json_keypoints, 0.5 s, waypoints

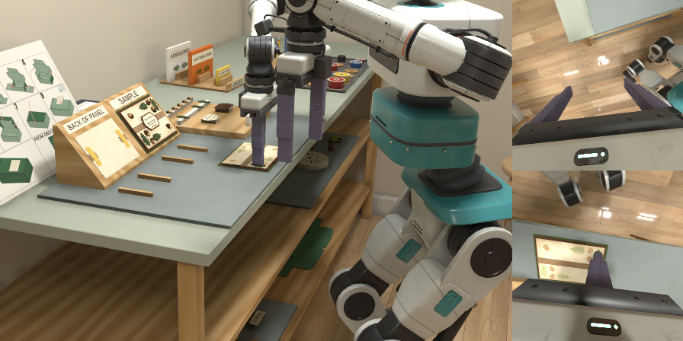R 411 -56 31, 0 0 -100, 46 89 0, 0. L 400 345 206, 0 0 -100, -57 -82 0, 126. Base. Camera 671 1548 626, -15 -92 -36, -99 15 2
{"right": {"points": [410.6, -55.7, 151.3, 406.1, -64.7, 31.3, 415.2, -46.8, 31.3]}, "left": {"points": [399.9, 344.6, 326.3, 357.9, 285.3, 206.1, 441.7, 405.0, 206.6]}, "base": [0.0, 0.0, 0.000]}

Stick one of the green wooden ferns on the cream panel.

{"right": {"points": [411.8, -59.4, 156.5, 399.8, -83.1, 36.5, 423.9, -35.9, 36.5]}}
